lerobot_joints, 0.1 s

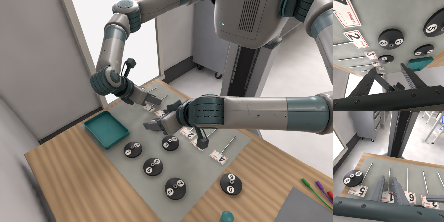R joints 85 10 -102 56 -55 108 -133, 570 -67 19, -70 -1 -72, -2 100 0, 26. L joints 75 39 -83 90 -63 51 -54, 656 42 48, 0 -77 -64, 100 0 0, 82. Torso joints 663. Camera 937 405 524, -48 -54 -69, -72 70 -4
{"right_j1.pos": 85.2, "right_j2.pos": 9.8, "right_j3.pos": -102.0, "right_j4.pos": 56.2, "right_j5.pos": -55.4, "right_j6.pos": 107.7, "right_j7.pos": -133.2, "right_grip.pos": 20, "left_j1.pos": 75.2, "left_j2.pos": 38.5, "left_j3.pos": -83.4, "left_j4.pos": 90.0, "left_j5.pos": -63.5, "left_j6.pos": 51.0, "left_j7.pos": -53.8, "left_grip.pos": 64, "t1.pos": 662.9}

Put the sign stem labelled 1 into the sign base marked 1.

{"right_j1.pos": 84.5, "right_j2.pos": 9.6, "right_j3.pos": -102.1, "right_j4.pos": 55.6, "right_j5.pos": -55.9, "right_j6.pos": 107.4, "right_j7.pos": -133.7, "right_grip.pos": 20, "left_j1.pos": 75.2, "left_j2.pos": 38.5, "left_j3.pos": -83.3, "left_j4.pos": 89.9, "left_j5.pos": -63.5, "left_j6.pos": 51.0, "left_j7.pos": -53.8, "left_grip.pos": 64, "t1.pos": 662.8}
